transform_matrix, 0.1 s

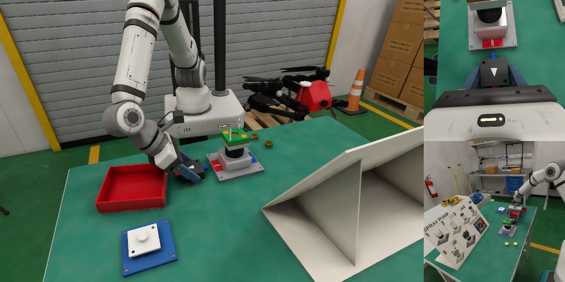R 554 -55 18, -9 60 -80, 99 15 0, 64. Camera 1066 -76 445, -82 13 -55, 17 99 -3
matrix: -0.121 0.988 -0.090 0.554 0.786 0.151 0.599 -0.055 0.606 0.002 -0.795 0.018; gripper: 0.064

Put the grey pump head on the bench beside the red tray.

matrix: -0.122 0.988 -0.091 0.554 0.786 0.152 0.599 -0.055 0.606 0.002 -0.796 0.018; gripper: 0.076
